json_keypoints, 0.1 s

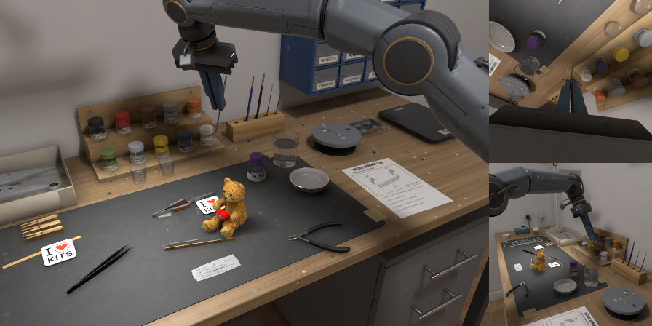R 844 284 154, 25 -31 -92, 78 62 0, 4. Camera -9 682 544, 75 -41 -51, -48 -88 0
{"arm": {"points": [814.0, 321.8, 263.5, 834.0, 276.5, 153.6, 853.1, 291.8, 153.5]}}

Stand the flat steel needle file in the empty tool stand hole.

{"arm": {"points": [818.7, 289.6, 251.5, 866.5, 235.7, 155.0, 879.7, 251.4, 155.0]}}
